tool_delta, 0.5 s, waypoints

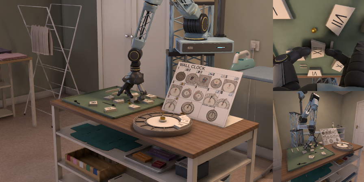R -10 686 2352, -1 100 2, -68 -2 74, 43, tips 0 -36 158, 30 122 160, 0 30 160, -30 122 159. Base. Camera 708, 0 26 97, 100 0 0

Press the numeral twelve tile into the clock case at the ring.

R500500500500500500477t500505499i500502498m500494500r500501499
